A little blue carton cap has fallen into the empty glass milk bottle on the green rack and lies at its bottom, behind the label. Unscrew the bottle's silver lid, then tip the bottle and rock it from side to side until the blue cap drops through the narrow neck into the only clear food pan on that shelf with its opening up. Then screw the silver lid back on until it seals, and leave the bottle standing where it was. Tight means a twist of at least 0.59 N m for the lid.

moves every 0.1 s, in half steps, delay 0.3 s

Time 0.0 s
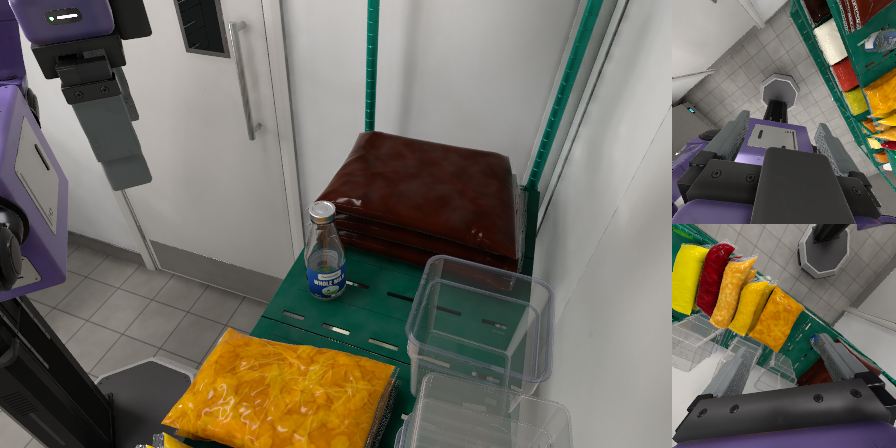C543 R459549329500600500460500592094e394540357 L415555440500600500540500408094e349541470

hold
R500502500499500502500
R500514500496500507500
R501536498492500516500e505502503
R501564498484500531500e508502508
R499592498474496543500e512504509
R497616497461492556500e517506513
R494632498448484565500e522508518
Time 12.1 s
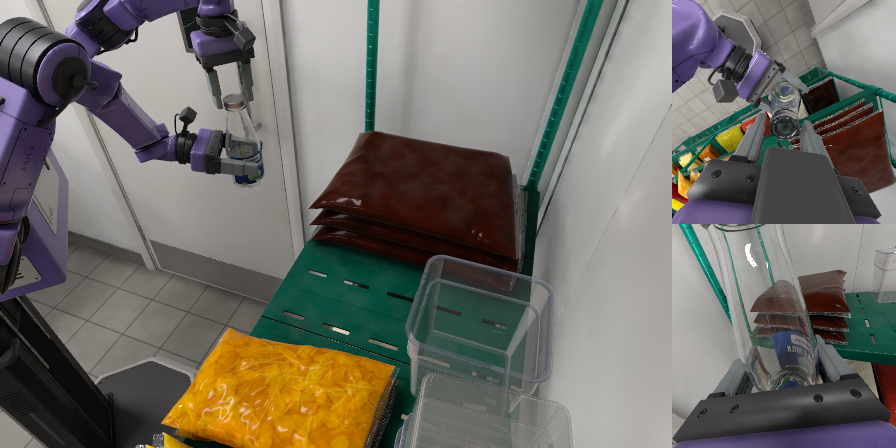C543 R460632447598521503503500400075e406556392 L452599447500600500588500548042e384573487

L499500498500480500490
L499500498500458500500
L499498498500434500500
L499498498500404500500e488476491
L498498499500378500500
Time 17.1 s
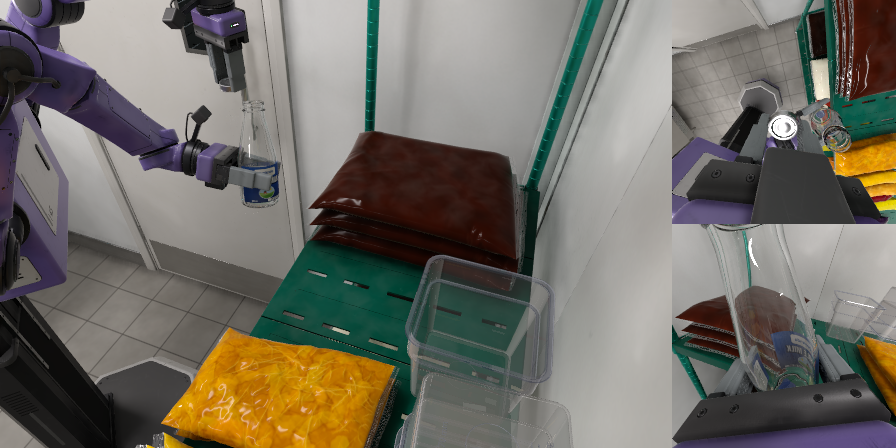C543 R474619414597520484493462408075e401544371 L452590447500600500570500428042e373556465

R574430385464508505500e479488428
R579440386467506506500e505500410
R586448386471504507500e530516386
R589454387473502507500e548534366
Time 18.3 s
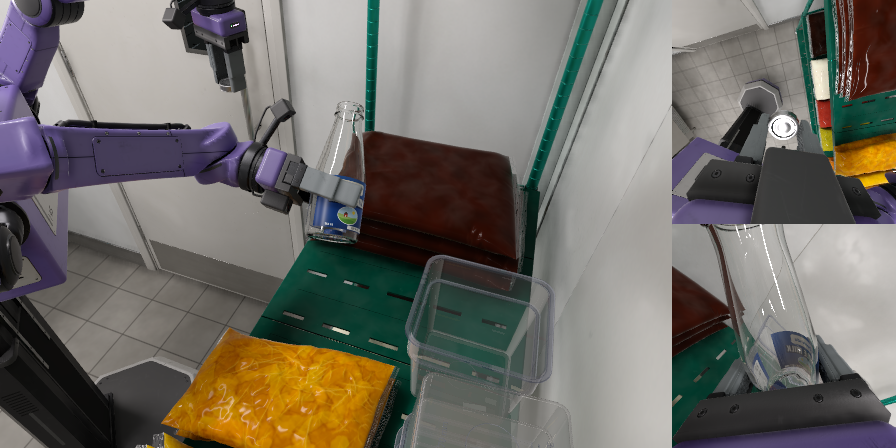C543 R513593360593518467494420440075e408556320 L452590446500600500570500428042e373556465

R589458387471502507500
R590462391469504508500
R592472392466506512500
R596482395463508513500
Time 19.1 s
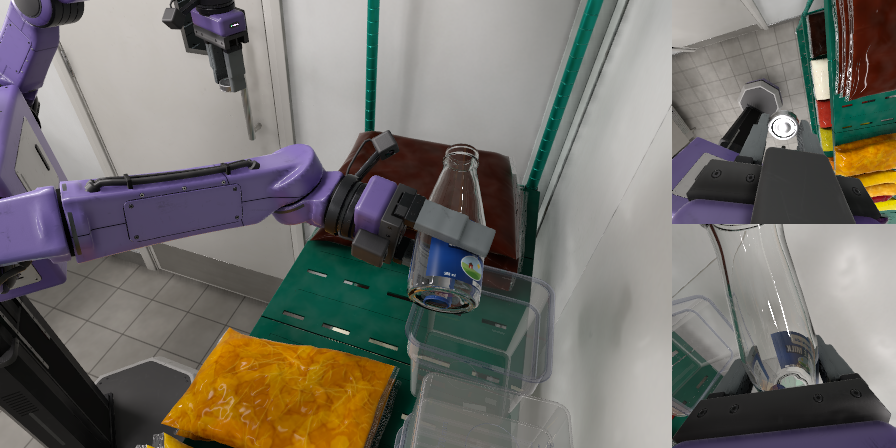C543 R542585324589516457503404471075e416565317 L452590446500600500570500428042e373556465

R541494461477506508500
R522492481469500515500
R510492494454494525500
R501492504429488541500
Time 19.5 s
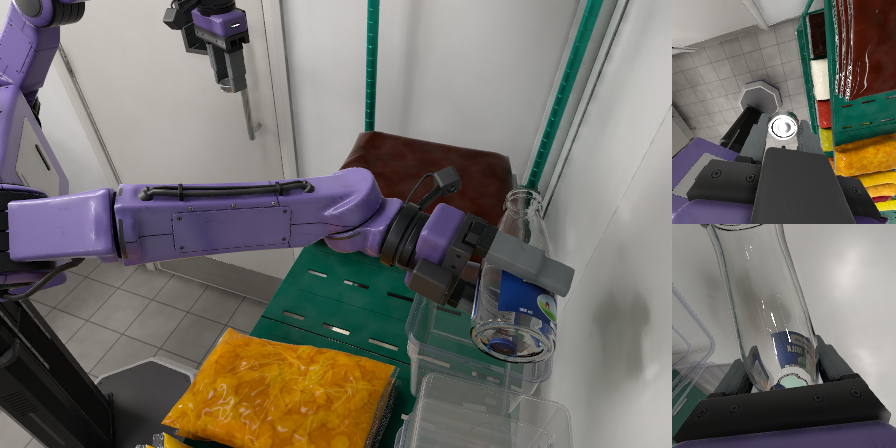C543 R554586313585515449510401488075e425569324 L452590446500600500570500428042e373556465

R498494506412486553500
R497492505399484561500
R497494503395482563500
R498494501394482565500
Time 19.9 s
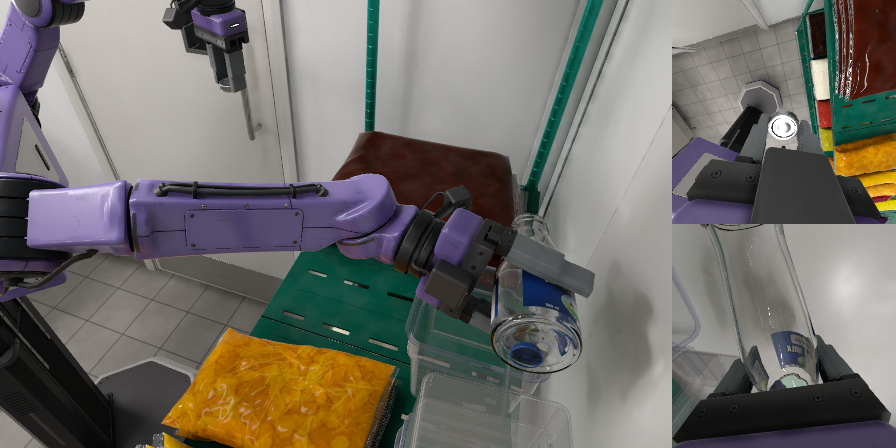C543 R555586312584514448528406520075e426567328 L452590446500600500570500428042e373556465

R498494501401484561500
R498494501443492535500
R497494503495500503500
R497496503537506477500
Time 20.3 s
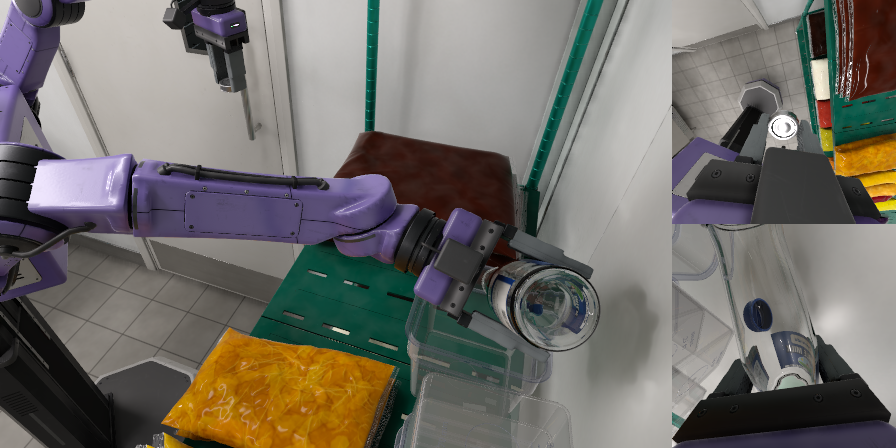C543 R555586312585514449550446567075e426564334 L452590446500600500570500428042e373556465

R496496501552508468500
R496496501524504486500
R496496499488498507500
R498496501456492526500
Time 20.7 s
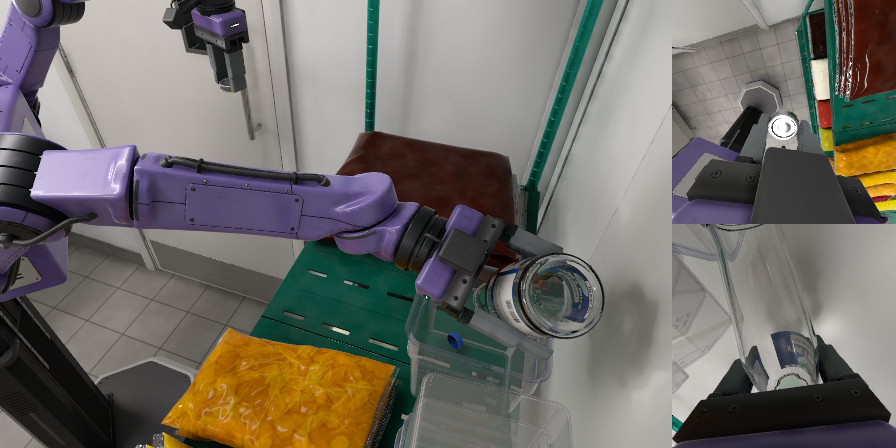C543 R555586312584514448549442565075e426564334 L452590447500600500570500428042e373556465

R497496503448492532500
R497496503476496514500
R498496501512502493500
R498496501541506476500
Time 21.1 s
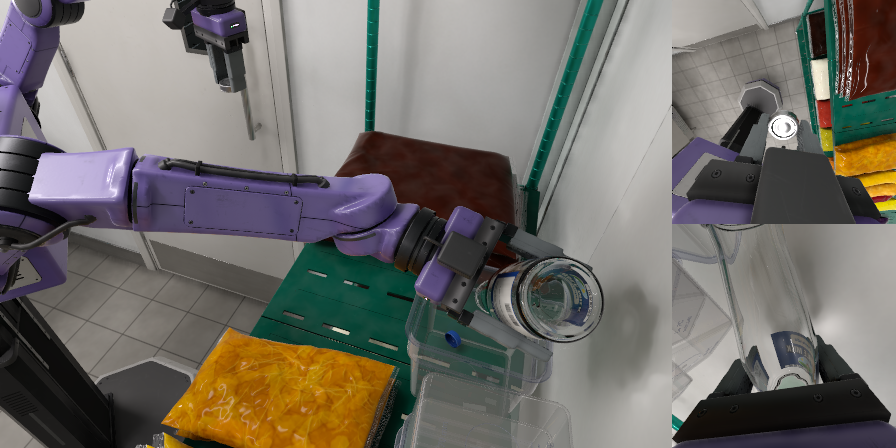C543 R555586312585514448552454572075e426564335 L452590446500600500570500428042e373556465

R496496499551508470500
R496496501539506477500
hold
hold
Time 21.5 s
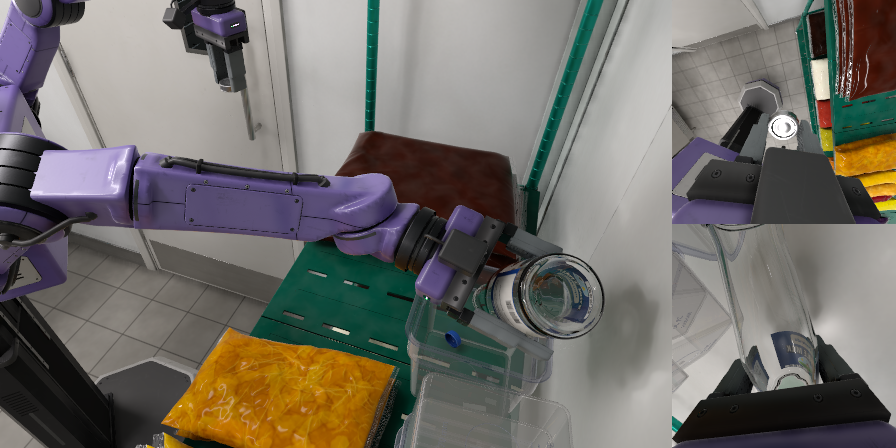C543 R555586312584514448550443565075e426564334 L452590446500600500570500428042e373556465

hold
hold
hold
hold
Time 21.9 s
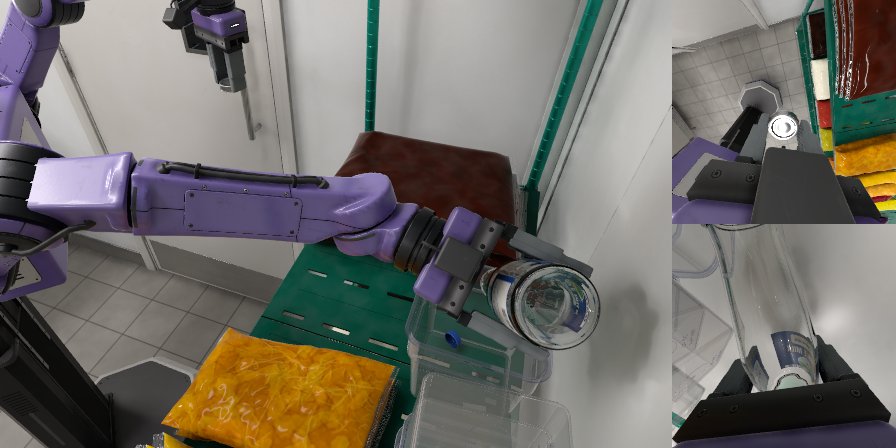C543 R555586312585514448547434559075e426564333 L452590447500600500570500428042e373556465

hold
R495494503
hold
hold
R496494501
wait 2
R498496501520504487500
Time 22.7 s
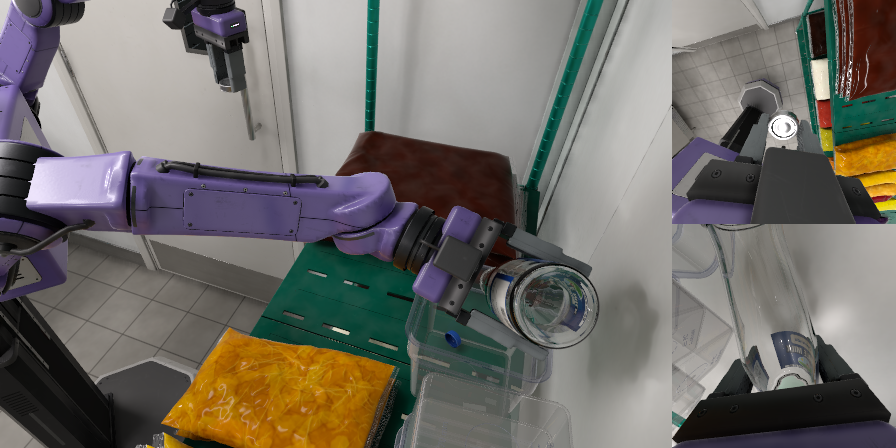C543 R555585312584514448547434559075e426564333 L452590446500600500570500428042e373556465

R498496501541508476500
R498496501559510464500
R498496501566510459500
R496496501569510458500
R496496501569512456500
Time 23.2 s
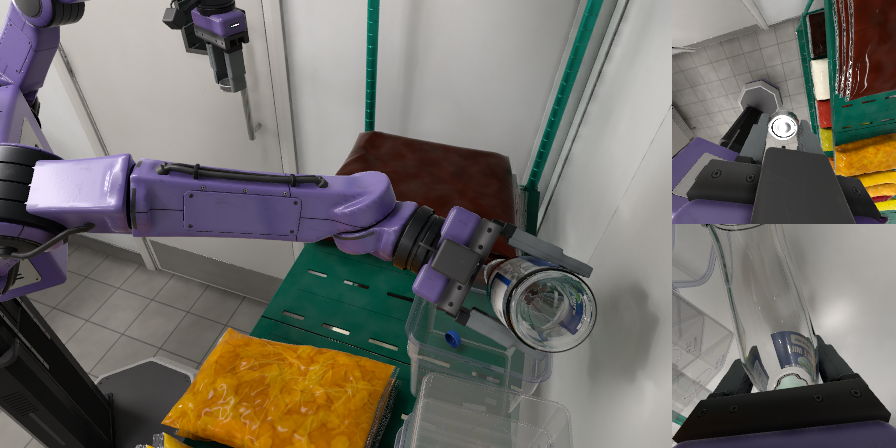C543 R555585312584514448542421546075e426565331 L452590446500600500570500428042e373556465

R496494501569512458500
R495496503566510459500
R489494510551506470500
R480494522534500480500
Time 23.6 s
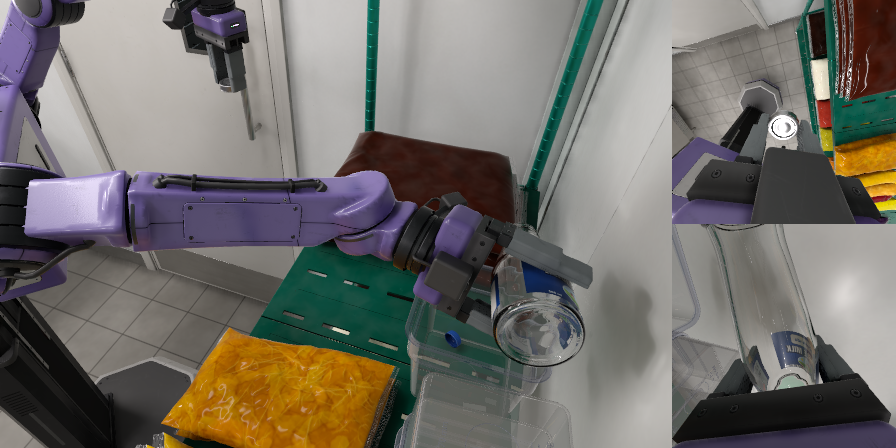C543 R555586312584514448523403511075e426567328 L452590446500600500570500428042e373556465

R461492539526496486500
R439492559528492487500
R419490580535490484500
R405490595539488483500
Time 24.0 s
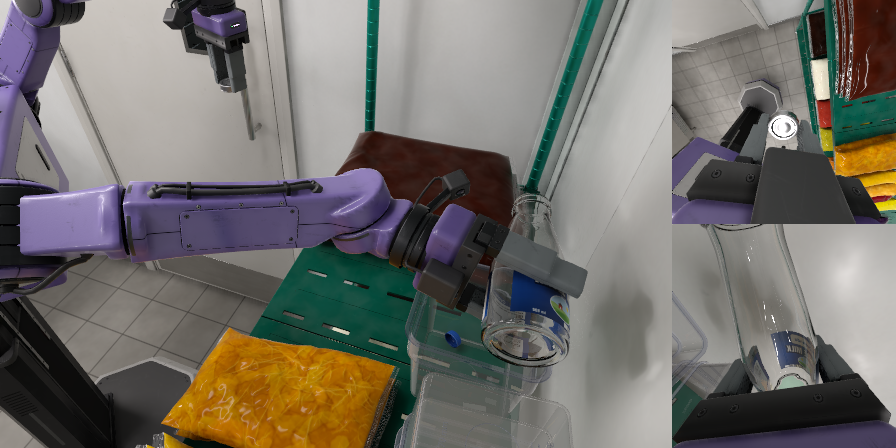C543 R553585314585514450509401487075e424568324 L452590446499600500570501428042e373556465

R400496606541488484500
R399504610539490485500
R400516614537492487500
R402524615532496488500e477494484
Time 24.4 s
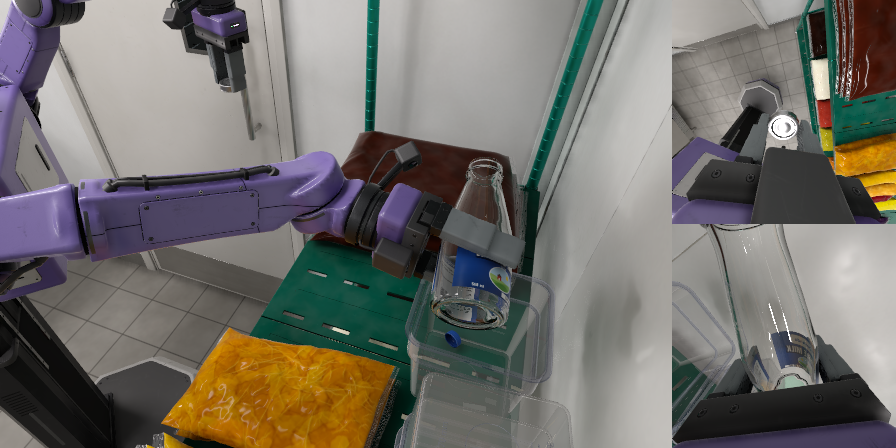C543 R540584327589516458502405468075e414564317 L452590446499600500570500428042e373556465

R401532617530498489500e489494495
R401536619529498491500e496490509
R401540619529498493500
R401540619527500493500
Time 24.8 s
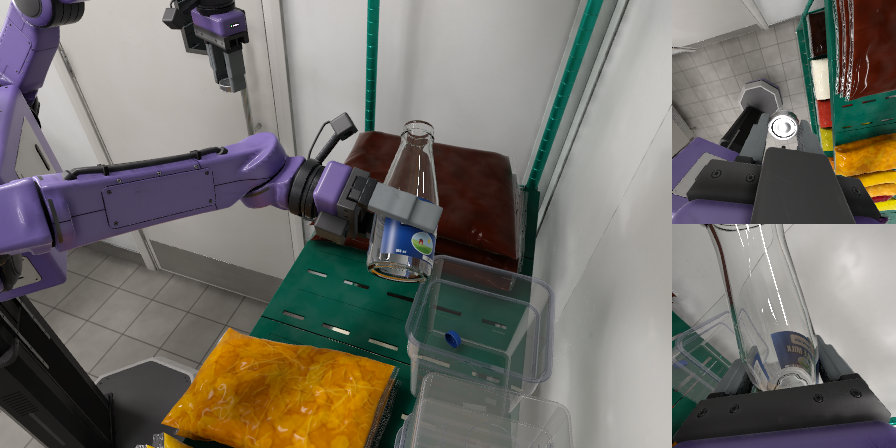C543 R525588345592516464496413451075e410563313 L452590446499600500570501428042e373556465

R403540619527500493500
R403540619527500493500
R403540619527500493500
R403542617527500493500
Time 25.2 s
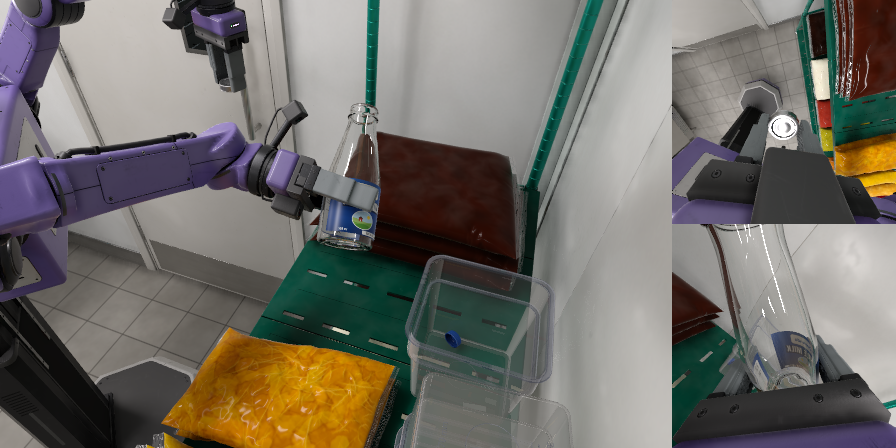C543 R510594363593517467492422438075e410559318 L452590446500600500570500428042e373556465

R403544617527498493500
R403544617529498493500
R407550618531496494500
R413556620533494494500
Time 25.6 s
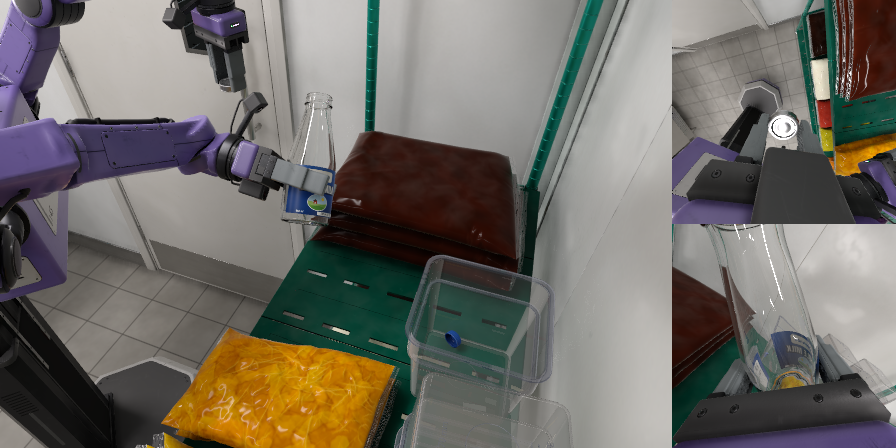C543 R495600381594517470489432427075e412554329 L452590447500600500570500428042e373556465

R421568620536492495500
R427578620540488496500
R433584621542486497500
R436588620544484497500
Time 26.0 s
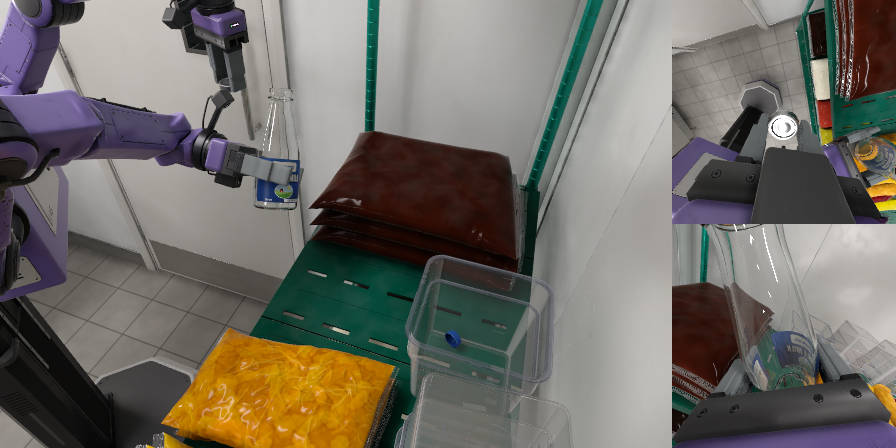C543 R482608399595518475488446417075e417553344 L452590447500600500570500428042e373556465

R438586620544484497500
R438582620544484497500
R441566623542486499500
R443552622539486500500
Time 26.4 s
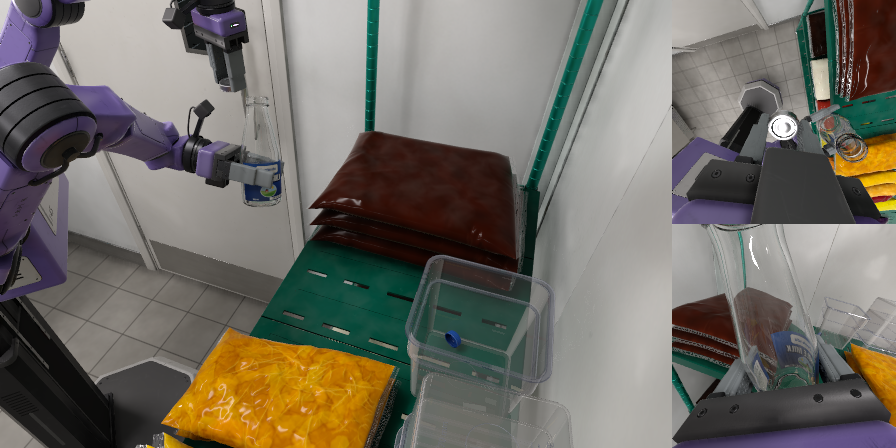C543 R472621418597520486493467406075e424558360 L452590447500600500570500428042e373556465

R452532613535490501500
R457518600531492502500
R469506579522494502500
R477502556516496502500
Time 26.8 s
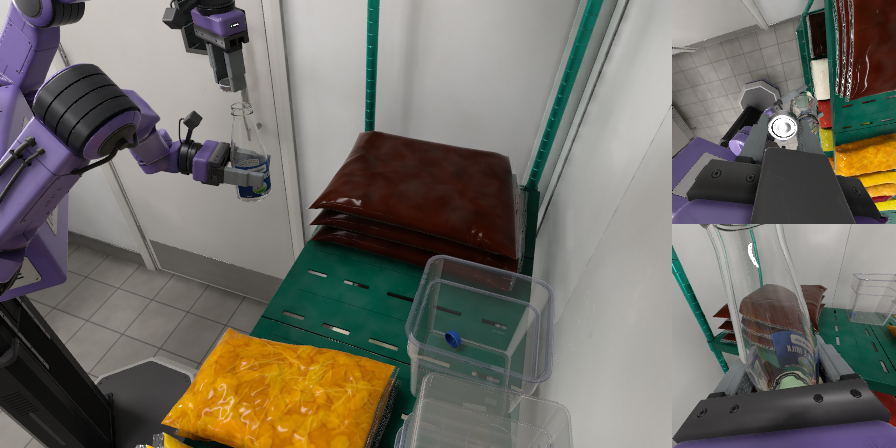C543 R464630436598520497500489401075e427565376 L452590447500600500570500428042e373556465

R488498532
hold
hold
R498498501
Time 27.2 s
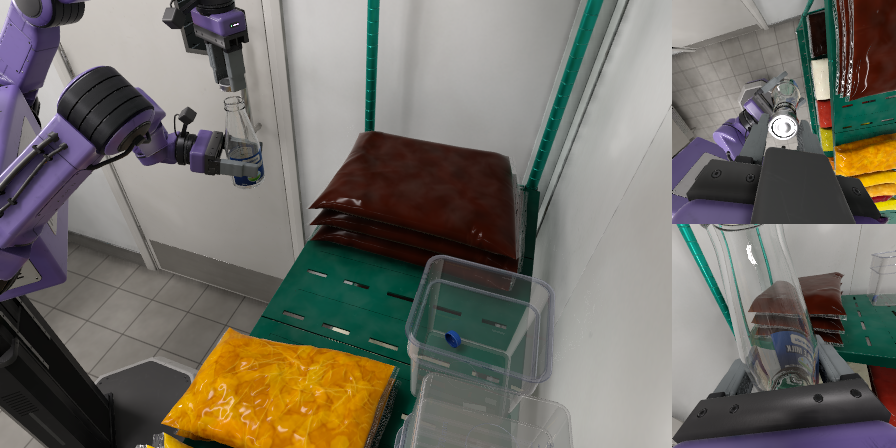C543 R460631447598521502502499400075e427569382 L452590447500600500570500428042e373556465

hold
hold
R498498499
hold
R501500498
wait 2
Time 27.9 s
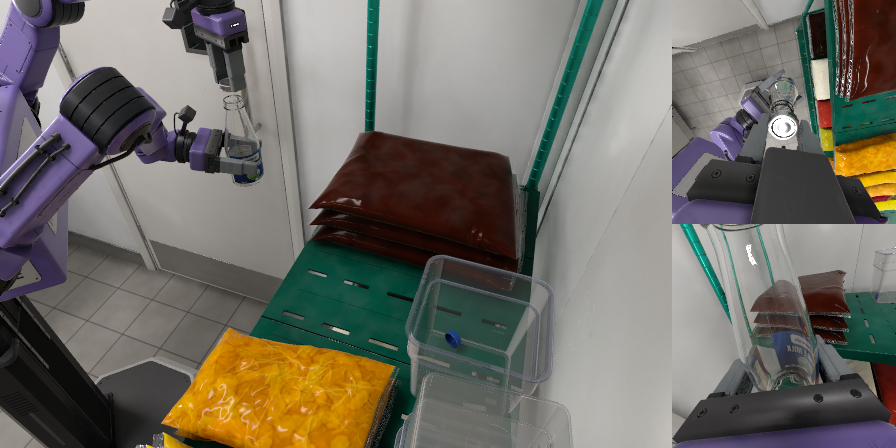C543 R460631448598521502502500400075e427569383 L452590447500600500570500428042e373556465

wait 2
L497512503
L498524506
L498534508
L498536506
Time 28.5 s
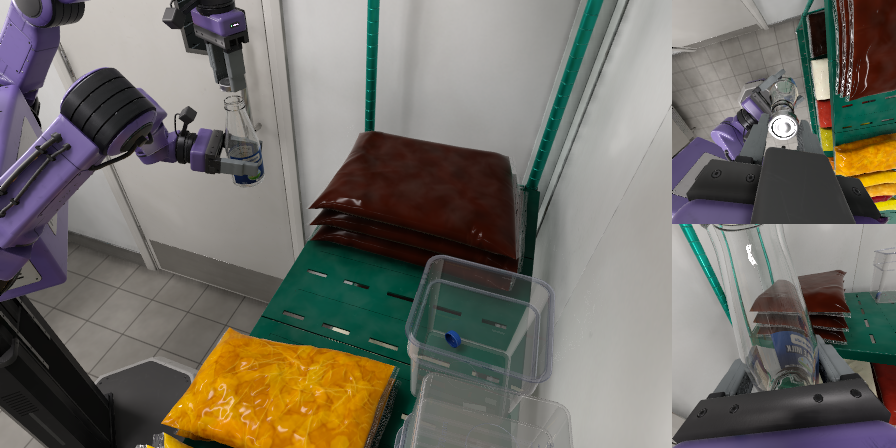C543 R460632448598521502502500400075e427569383 L452590447500600500570500428042e373556465

L499530502
R499498498501500498500 L501520496
L500510494
L496504491
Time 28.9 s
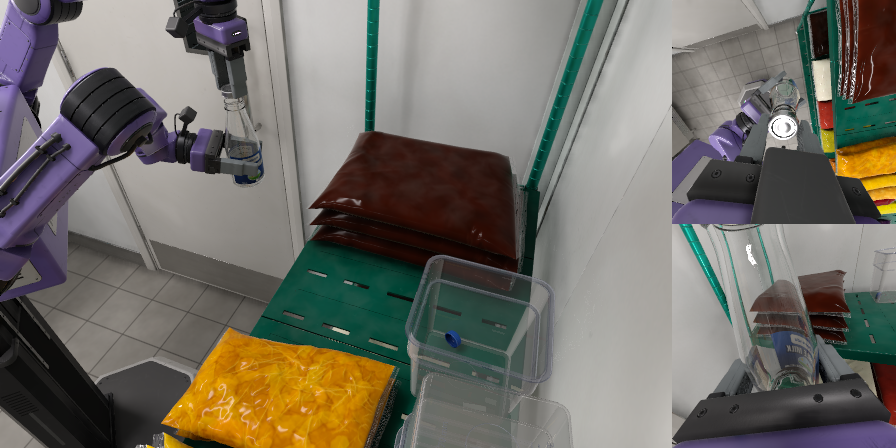C543 R460632448598521502502500400075e427569383 L452595448500600500570500428042e371554467

R498496499 L491502494
L490502499
L491502504
L496502507
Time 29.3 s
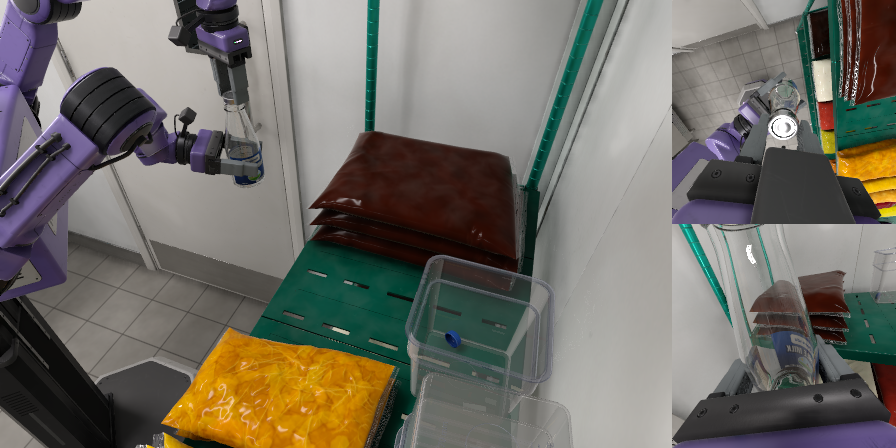C543 R460632447598521502502500400075e427569383 L452597447500600500570501428042e371554466

L502500509
L505500505
L506500502
L503500497
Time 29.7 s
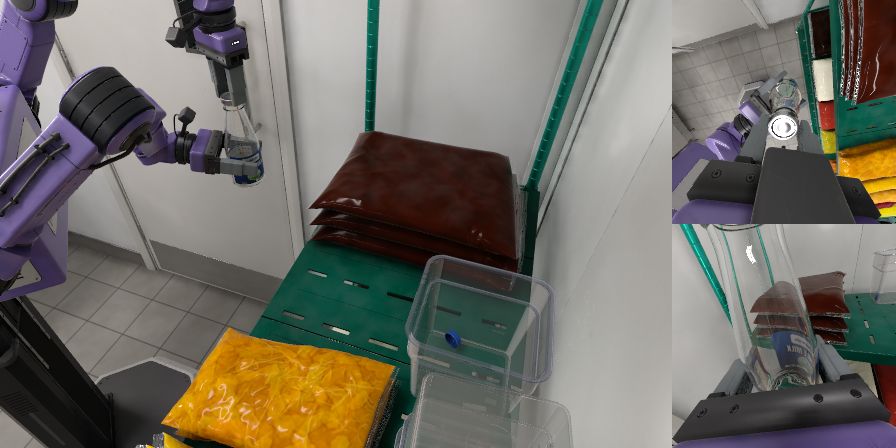C543 R460631447598520502502500400075e427569383 L451598447500600500570500428042e370554467

L499504496
L497508497
hold
hold
